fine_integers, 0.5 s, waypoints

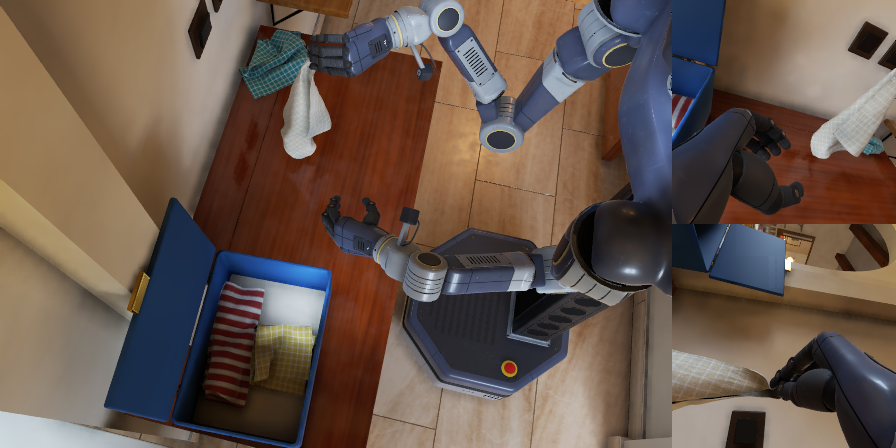R 574 -102 339, 92 -1 -39, 14 94 31, 0, tips 14 46 125, 23 52 126, 3 47 125, -12 47 122, -28 49 110. L 459 84 164, 22 -82 -53, -96 -26 0, 42, tips 15 -18 124, 21 -75 125, 4 -76 125, -13 -76 122, -28 -77 109. Base. Camera 401 558 1233, 7 -37 -93, -97 -23 2
57392,-10162,33862,3523,19416,2159,0,1436,4596,12471,2269,5160,12611,253,4678,12539,-1236,4706,12173,-2792,4863,10957,45903,8407,16385,18516,-14146,10221,4188,1487,-1844,12428,2129,-7512,12530,390,-7551,12504,-1257,-7560,12183,-2793,-7742,10898,0,0,0

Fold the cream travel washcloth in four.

57383,-9934,33959,1855,17954,2971,0,1941,7839,10847,1854,3040,11628,462,3751,12058,-1235,4781,12173,-2785,4906,10954,45902,8420,16387,18514,-14144,10225,4188,1497,-1870,12429,2126,-7467,12527,394,-7558,12501,-1254,-7516,12180,-2793,-7710,10897,3,11,-2
